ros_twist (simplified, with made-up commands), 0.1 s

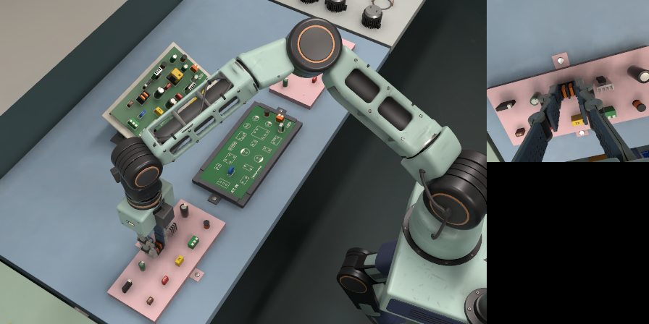R 557 195 42, 1 0 -100, -18 -98 0, 23. Base. Camera 172 693 1158, 21 -55 -81, -93 -36 0

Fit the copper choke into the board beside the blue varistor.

twist: {linear: {x: -0.002, y: 0.002, z: 0.052}, angular: {x: 0.00, y: 0.00, z: 0.00}}
gripper: {position: 0.015}
cmd_vel: {linear: {x: 0.000, y: 0.000}, angular: {z: 0.00}}
